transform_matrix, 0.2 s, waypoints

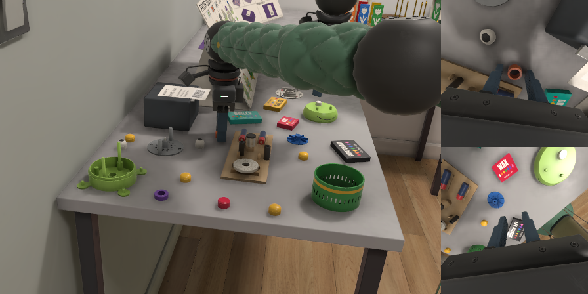R 575 -150 118, 0 0 -100, -74 -67 0, 28. L 801 -132 15, 0 0 -100, 0 -100 0, 42. Camera 863 858 474, -6 -89 -45, -100 4 4
right matrix: 0.668 -0.744 -0.002 0.575 -0.744 -0.668 0.004 -0.150 -0.004 -0.001 -1.000 0.118; gripper: 0.028
left matrix: 1.000 0.001 -0.003 0.801 0.001 -1.000 0.003 -0.132 -0.003 -0.003 -1.000 0.015; gripper: 0.042

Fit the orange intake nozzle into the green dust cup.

right matrix: 0.668 -0.744 -0.002 0.575 -0.744 -0.668 0.004 -0.151 -0.005 -0.001 -1.000 0.118
left matrix: 1.000 0.001 -0.004 0.802 0.001 -1.000 0.004 -0.132 -0.004 -0.004 -1.000 0.014; gripper: 0.002
